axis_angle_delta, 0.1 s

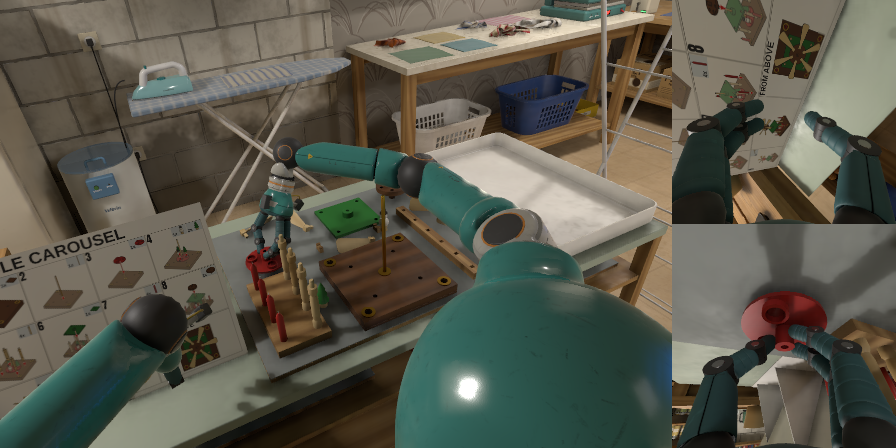R 641 -278 46, 9 49 -87, -98 17 0, 13, tips 0 -16 145, 12 13 146, -12 15 146. L 565 94 122, 59 -26 -77, -72 27 -64, 45, tips 0 32 145, 12 -30 147, -12 -30 147. Base. Camera 37 359 671, 45 -71 -55, -87 -49 -8

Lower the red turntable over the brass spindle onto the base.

right position: -0.5 -1.1 3.2; rotation: -0.69 0.71 -0.14 3.7; gripper: 0.0; thumb: 0.0 0.5 -0.2; index: 0.0 -0.4 -0.1; middle: 0.0 -0.5 -0.2
left position: 0.0 0.0 0.0; gripper: 4.5; thumb: 0.0 0.0 0.0; index: 0.0 -0.1 0.0; middle: 0.0 -0.1 0.0
